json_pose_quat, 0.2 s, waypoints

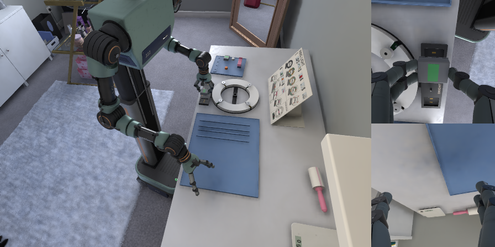R 469 -291 137, 55 0 -83, 0 100 0, 126, tips 0 -75 146, 12 74 147, -12 74 147. L 209 274 107, 0 1 -100, -97 -26 0, 42, tips 0 30 145, 12 -30 146, -12 -30 146. Base. Camera 691 -718 1121, -35 53 -77, 88 47 -8
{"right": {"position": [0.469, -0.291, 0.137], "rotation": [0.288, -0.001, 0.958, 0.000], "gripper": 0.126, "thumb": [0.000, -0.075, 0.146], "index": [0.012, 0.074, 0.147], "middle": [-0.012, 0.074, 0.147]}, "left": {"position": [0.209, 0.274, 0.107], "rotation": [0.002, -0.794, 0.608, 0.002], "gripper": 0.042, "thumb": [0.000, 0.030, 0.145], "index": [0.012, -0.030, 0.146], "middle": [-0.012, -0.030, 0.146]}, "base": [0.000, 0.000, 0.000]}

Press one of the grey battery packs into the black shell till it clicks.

{"right": {"position": [0.471, -0.290, 0.137], "rotation": [0.288, -0.001, 0.958, -0.001]}, "left": {"position": [0.210, 0.275, 0.106], "rotation": [0.001, -0.794, 0.608, 0.001], "gripper": 0.028, "thumb": [0.000, 0.013, 0.140], "index": [0.012, -0.015, 0.143], "middle": [-0.012, -0.017, 0.143]}}
